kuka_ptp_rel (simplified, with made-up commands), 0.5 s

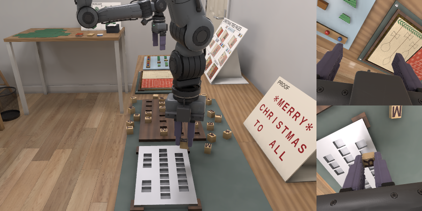R joints 46 91 -114 100 -22 -9 -143, 151 -560 85, 0 0 -100, 83 -56 0, 21. L joints -6 1 -2 107 3 -101 -1, 395 242 148, 0 0 -100, 0 -100 0, 94. Torso joints 695. Base. Camera -122 -1081 465, 32 84 -43, 93 -36 -1

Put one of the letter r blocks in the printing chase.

R: PTP_REL {A1 -3.09, A2 -1.85, A3 -1.97, A4 -4.90, A5 5.25, A6 3.29, A7 -12.03}
R: GRIP(12.9)
L: PTP_REL {A1 -0.06, A2 -0.01, A3 -0.04, A4 0.01, A5 0.01, A6 0.03, A7 0.03}
